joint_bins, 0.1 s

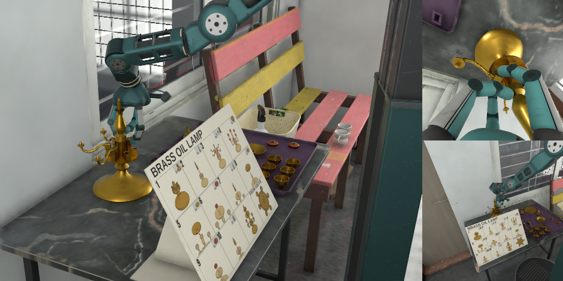R joints -1 42 34 -30 -87 -68, 572 -28 135, 4 14 -99, 29 95 15, 27, tips 0 27 120, 16 9 151, -17 10 151. Torso joints 784. Base. Camera 201 1290 718, 10 -91 -40, -99 -12 3

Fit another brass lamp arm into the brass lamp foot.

129 118 153 128 114 124 44 128 128 128 128 128 128 128 128 128 128 128 128 128
